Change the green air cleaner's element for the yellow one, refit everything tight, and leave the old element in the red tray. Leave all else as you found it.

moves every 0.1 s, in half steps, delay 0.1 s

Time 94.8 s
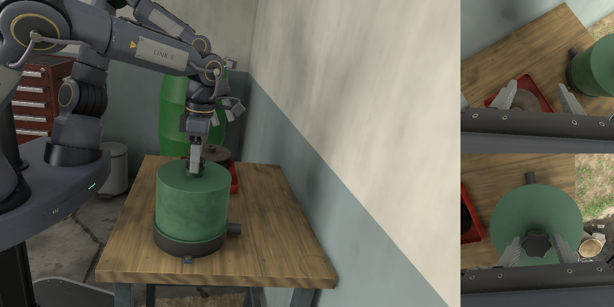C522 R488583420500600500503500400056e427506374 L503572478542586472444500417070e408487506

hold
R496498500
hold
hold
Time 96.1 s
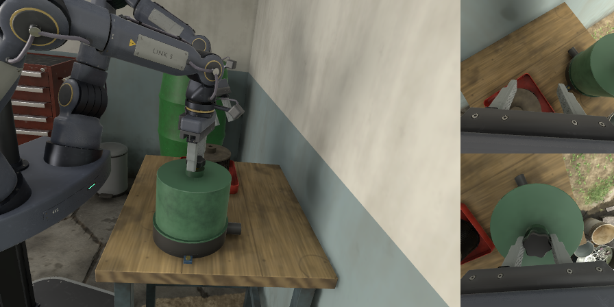C522 R488583420500600500471500404044e426505376 L503572478542586472444500417070e408487506

hold
hold
R498500499501508498526
hold
hold
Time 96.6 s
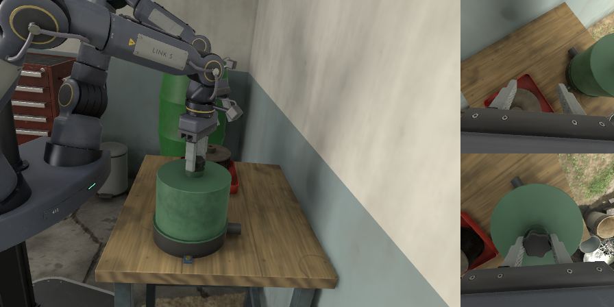C522 R488583420500600500464500407044e426505376 L503572478542587472444500417070e408487506

hold
hold
hold
R496488498
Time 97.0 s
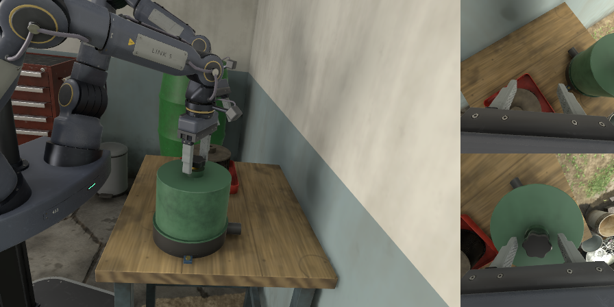C522 R488583420500600500462500408070e426504376 L503572478542587472444500417070e408487506

R496474498e498500495
R495454498
R491438491
R475434482500496500520
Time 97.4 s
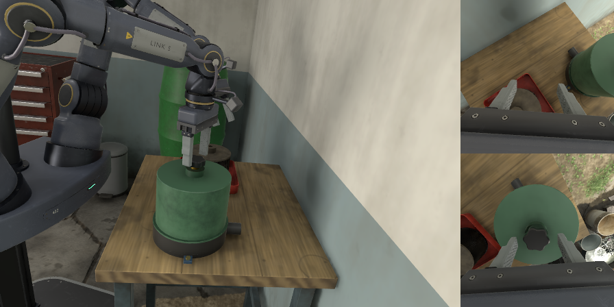C522 R487577420500600500461500408070e424504375 L503572478542587472444500417070e408488506

R456448467500494500500
R437464450499492502500
R423474437500488500500
R416480432500488500500
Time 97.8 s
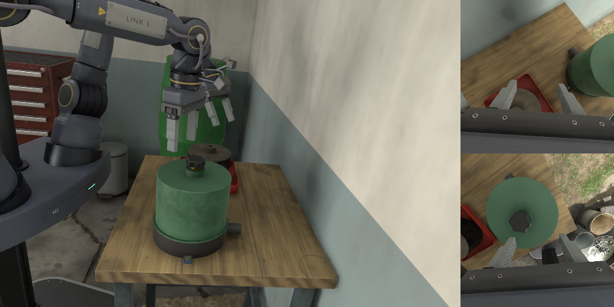C522 R478567412500600500466500406083e415498370 L503572478542586472444500417070e408488506

R416480432500488500500
R428484441499490502500
R448488459499492502500
R472494479
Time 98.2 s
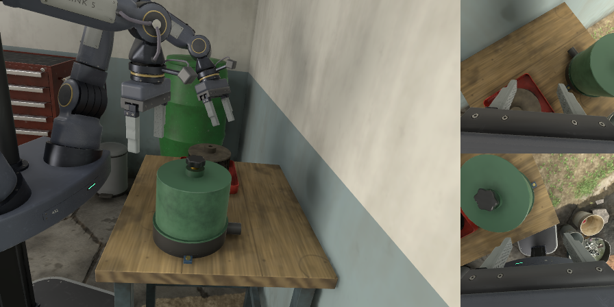C522 R462564399500600500474500404090e396491361 L503572478542586472444500417070e408488506

R489496491
hold
hold
hold
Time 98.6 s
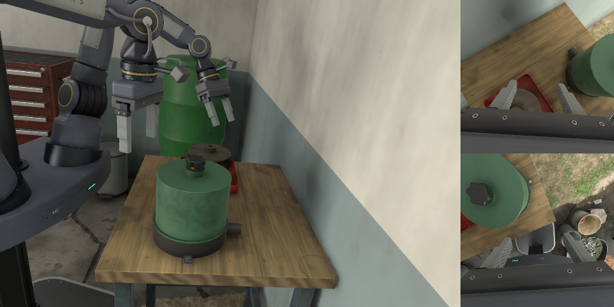C522 R460563397500600500475500403090e393490360 L503572478542587472444500417070e408488506

hold
hold
hold
hold
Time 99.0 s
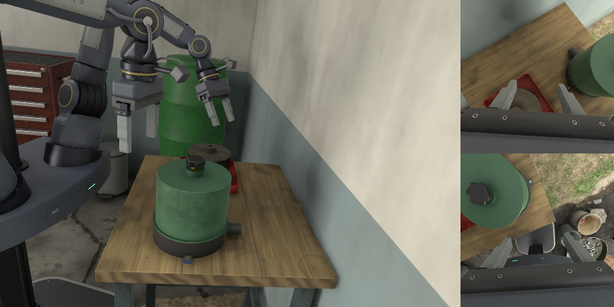C522 R460563397500600500475500403090e393490360 L503572478542587472444500417070e408488506

hold
hold
hold
hold
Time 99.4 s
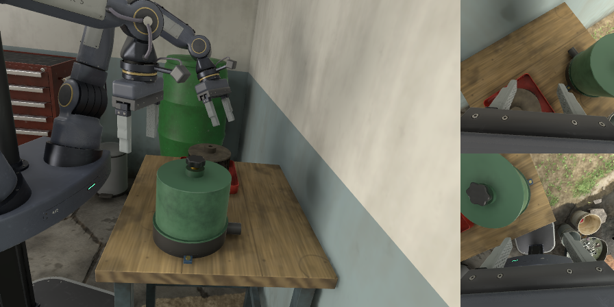C522 R460563397500600500475500403090e393490360 L503572478542587472444500417070e408488506

done
